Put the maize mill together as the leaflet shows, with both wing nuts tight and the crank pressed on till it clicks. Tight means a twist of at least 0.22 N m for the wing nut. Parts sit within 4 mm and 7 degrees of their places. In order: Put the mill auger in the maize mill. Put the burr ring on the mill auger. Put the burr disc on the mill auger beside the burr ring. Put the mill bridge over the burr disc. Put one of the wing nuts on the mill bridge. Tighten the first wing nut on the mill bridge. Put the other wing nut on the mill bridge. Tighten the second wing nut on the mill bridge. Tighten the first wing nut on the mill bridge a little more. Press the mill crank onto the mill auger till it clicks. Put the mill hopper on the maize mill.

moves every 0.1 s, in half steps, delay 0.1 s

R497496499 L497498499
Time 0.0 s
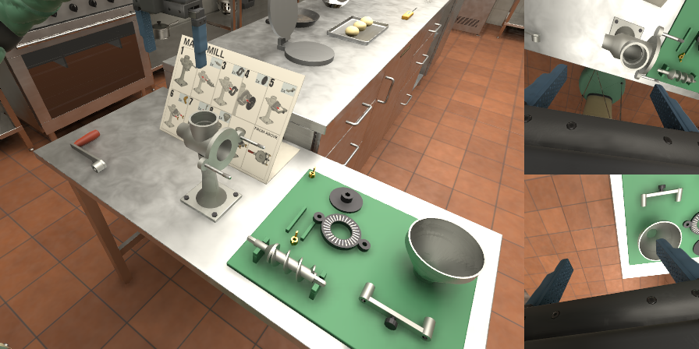C544 R610569296500600500414500550110e575569187 L463566396500600500586500450110e355565431

B497504500
B488514500
B478526500
B472533500
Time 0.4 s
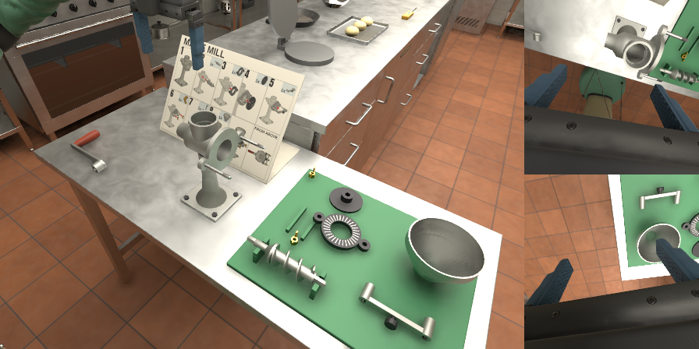C544 R608570296499600500414499551110e572569187 L462566396499600500586501450110e352565430

B472533500
B478526501
B487515501
hold
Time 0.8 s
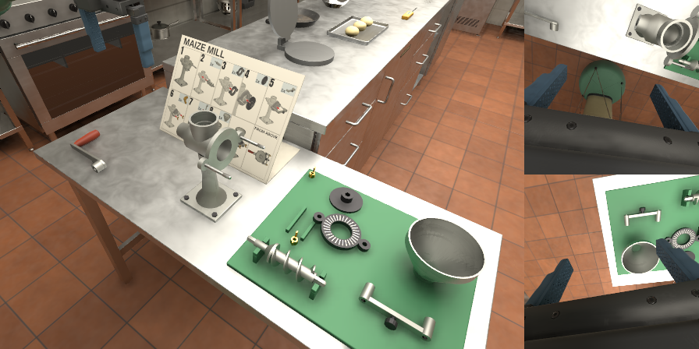C544 R587567292501600500414501550110e556569184 L440565392501600500586499450110e335565427

R513510501
hold
hold
hold
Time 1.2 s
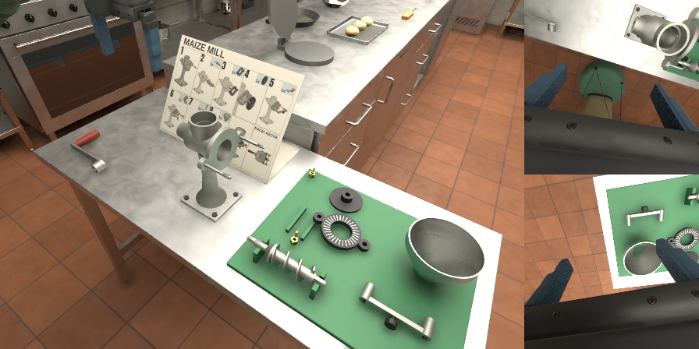C544 R590570293499600500414499550110e555570184 L444566392499600500586501450110e335566427

hold
hold
hold
L499498498
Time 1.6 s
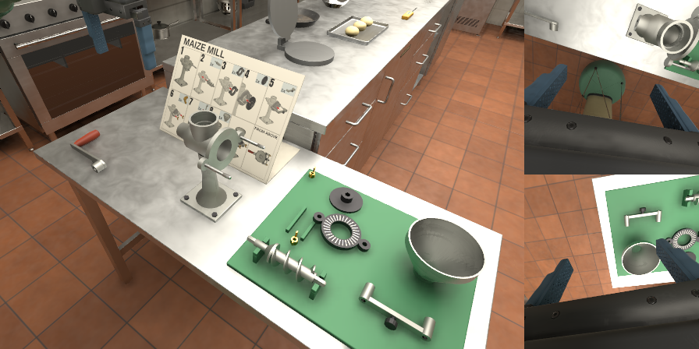C544 R589569293500600500414500550110e554569184 L442566392500600500586500450110e334565427

hold
R487500502499504503500 L494496499
R470520513498516511500
R457538522496528519500e509506520
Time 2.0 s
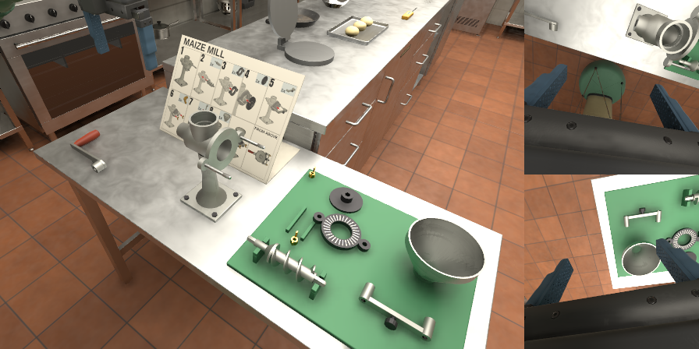C544 R588570293498600500415499552110e555569184 L442566392500600500586500450110e334565427

R453542527496532522500
R450542526496532522500
R447540526496530522500
R447540526497532524500
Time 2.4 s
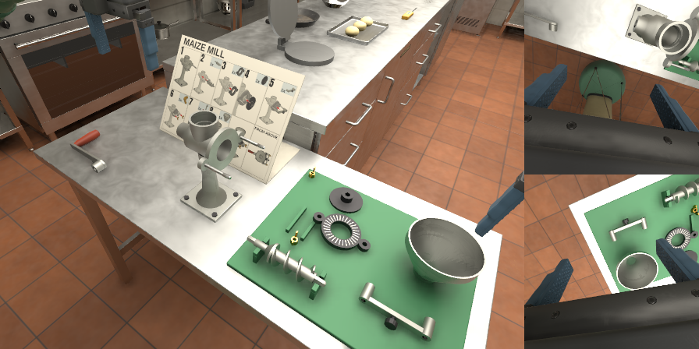C544 R578580299482598498430489570110e556572186 L443566392500600500586500450110e335566427

R450540526497532524500
R450540526497530524500
R450542529496530522500
R450540529496532522500
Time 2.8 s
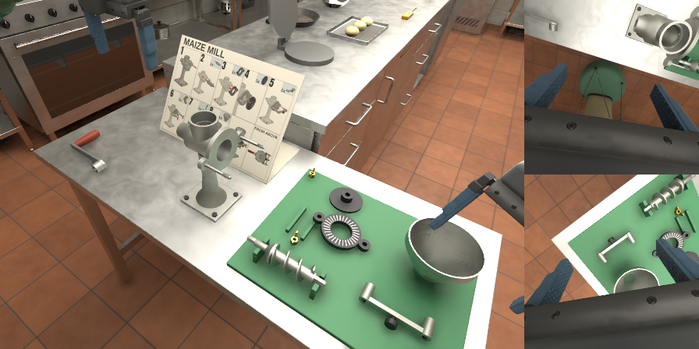C544 R568589304466594501450481584110e556574187 L443566392500600500586500450110e334566427

R450540529497532524500e502504503
R450540529497532524500
R451538528496532522500
R451540528496532522460
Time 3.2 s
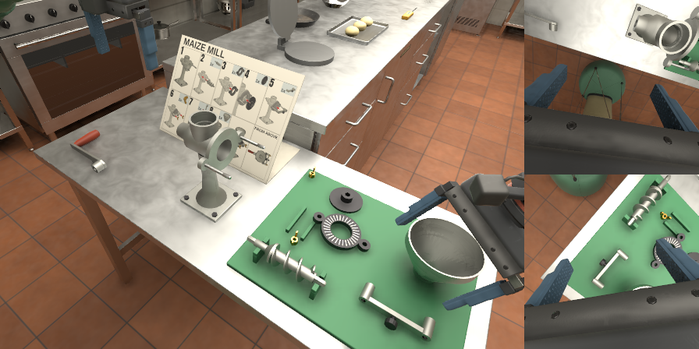C544 R558598311452588508474478594110e557576186 L443566392500600500586500450110e334565427

R452538530497530524460
R454538528498530523460
R452538530497532521471e504528502
R452538530496532522500
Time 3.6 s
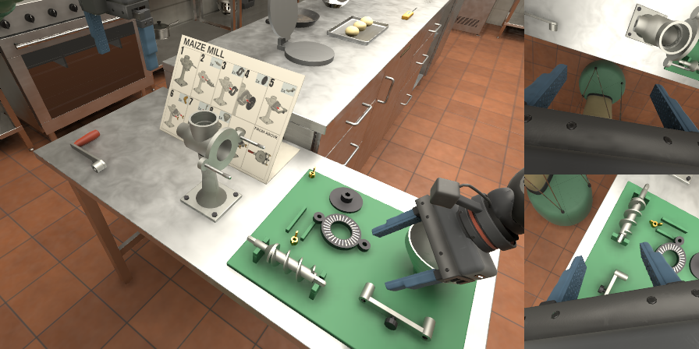C544 R549607317441579517499479598064e557581185 L443566392500600500586500450110e334565427

R454540531497532524500
R454540531497532524500
R455540530496532522500
R455540530496532522500
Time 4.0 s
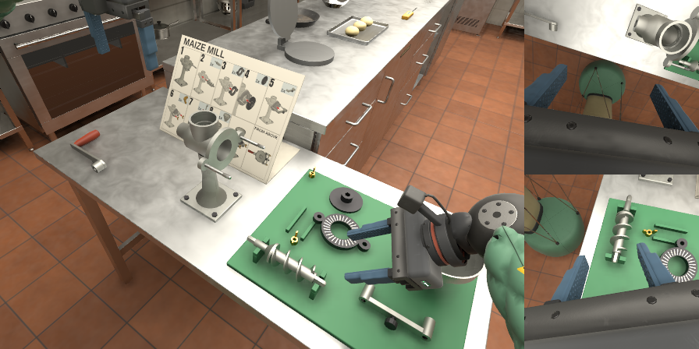C544 R540616323434570528525484596064e556586183 L443566392500600500586500450110e334565427

R454538531497532521500
R455540530497532521500
R456540532497532521500
R460536530497530521500
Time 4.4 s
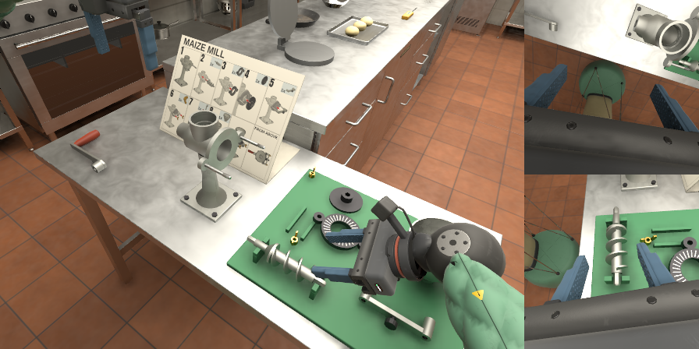C544 R531625330432560542548493588064e556589181 L443566392500600500586500450110e334565427

R468526521498522516500
R479516512499514510500
hold
hold
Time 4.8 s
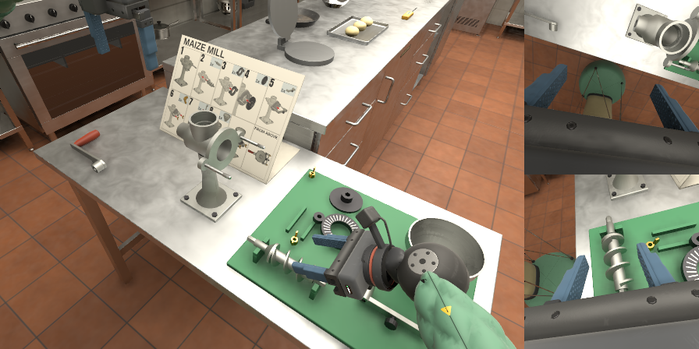C544 R526630334433554550560500580064e556591180 L443566392500600500586500450110e334565427

R497496499500500500500
R497496499
R492504503
R478522514502498499500
R470538520
